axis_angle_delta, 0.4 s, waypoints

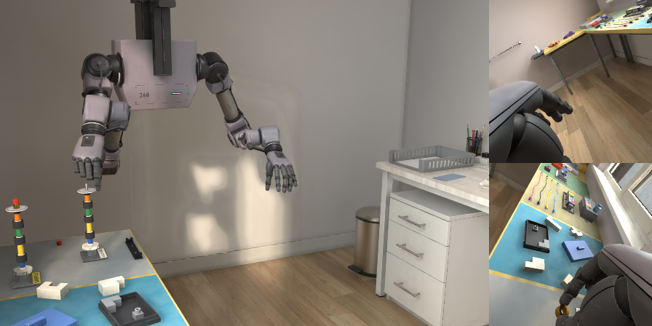R 557 -332 987, -2 1 -100, 92 -40 -2, 3, tips 15 34 124, 22 59 125, 5 44 68, -12 41 61, -27 38 55. L 402 307 861, 21 -17 -96, -97 4 -22, 96, tips 15 12 123, 26 -105 124, 5 -106 125, -16 -106 122, -40 -102 103. Base. Camera 2037 -574 1379, -88 41 -22, 42 91 0

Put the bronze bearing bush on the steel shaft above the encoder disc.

right position: -4.5 -2.2 1.9; rotation: 0.04 0.13 0.99 4.2; gripper: 0.0; thumb: 0.1 0.3 -0.1; index: 0.0 -0.4 -0.1; middle: 0.0 0.0 0.0; ring: 0.0 0.0 0.0; little: 0.0 0.0 0.0
left position: 0.0 0.0 0.0
base: 0.0 0.0 0.0
